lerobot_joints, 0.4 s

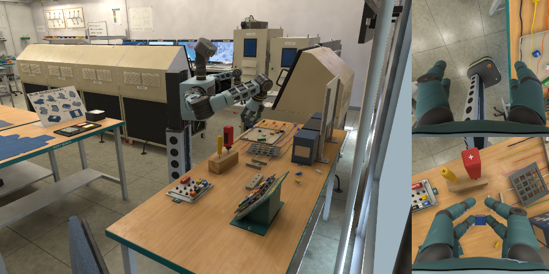R joints 98 69 -78 101 -61 115 167, 383 -302 279, -31 21 -93, 58 82 0, 14, tips 19 -15 131, 19 15 131, -19 16 131, -19 -16 131. L joints 99 133 -83 135 -84 104 -27, 202 470 197, 0 0 -100, 86 -50 0, 112, tips 19 66 131, 19 -66 131, -19 -66 131, -19 66 131. Torso joints 653. Base. Camera 534 -1678 703, -25 90 -35, 97 26 -1
{"right_j1.pos": 97.5, "right_j2.pos": 69.0, "right_j3.pos": -77.6, "right_j4.pos": 100.5, "right_j5.pos": -61.0, "right_j6.pos": 115.3, "right_j7.pos": 166.7, "right_grip.pos": 12, "right_thumb_x.pos": 18.6, "right_thumb_y.pos": -15.1, "right_thumb_z.pos": 131.3, "right_index_x.pos": 18.6, "right_index_y.pos": 14.7, "right_index_z.pos": 131.0, "right_middle_x.pos": -18.6, "right_middle_y.pos": 16.1, "right_middle_z.pos": 131.4, "right_ring_x.pos": -18.6, "right_ring_y.pos": -16.1, "right_ring_z.pos": 131.4, "left_j1.pos": 99.1, "left_j2.pos": 132.8, "left_j3.pos": -82.5, "left_j4.pos": 135.4, "left_j5.pos": -84.4, "left_j6.pos": 104.4, "left_j7.pos": -27.3, "left_grip.pos": 100, "left_thumb_x.pos": 18.6, "left_thumb_y.pos": 66.1, "left_thumb_z.pos": 131.1, "left_index_x.pos": 18.6, "left_index_y.pos": -66.1, "left_index_z.pos": 131.0, "left_middle_x.pos": -18.6, "left_middle_y.pos": -66.1, "left_middle_z.pos": 131.0, "left_ring_x.pos": -18.6, "left_ring_y.pos": 66.1, "left_ring_z.pos": 131.0, "t1.pos": 653.5, "forward.pos": 0.0, "left.pos": 0.0, "turn_left.pos": 0.0}

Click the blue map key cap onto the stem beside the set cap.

{"right_j1.pos": 92.5, "right_j2.pos": 74.1, "right_j3.pos": -79.7, "right_j4.pos": 95.8, "right_j5.pos": -59.5, "right_j6.pos": 111.7, "right_j7.pos": 165.9, "right_grip.pos": 12, "right_thumb_x.pos": 18.6, "right_thumb_y.pos": -15.1, "right_thumb_z.pos": 130.9, "right_index_x.pos": 18.6, "right_index_y.pos": 14.7, "right_index_z.pos": 130.9, "right_middle_x.pos": -18.6, "right_middle_y.pos": -7.9, "right_middle_z.pos": 120.4, "right_ring_x.pos": -18.6, "right_ring_y.pos": 7.9, "right_ring_z.pos": 120.4, "left_j1.pos": 99.2, "left_j2.pos": 132.8, "left_j3.pos": -82.5, "left_j4.pos": 135.5, "left_j5.pos": -84.4, "left_j6.pos": 104.4, "left_j7.pos": -27.2, "left_grip.pos": 100, "left_thumb_x.pos": 18.6, "left_thumb_y.pos": 66.1, "left_thumb_z.pos": 131.0, "left_index_x.pos": 18.6, "left_index_y.pos": -66.1, "left_index_z.pos": 131.0, "left_middle_x.pos": -18.6, "left_middle_y.pos": -66.1, "left_middle_z.pos": 131.0, "left_ring_x.pos": -18.6, "left_ring_y.pos": 66.1, "left_ring_z.pos": 131.0, "t1.pos": 653.4, "forward.pos": 0.0, "left.pos": 0.2, "turn_left.pos": 0.0}
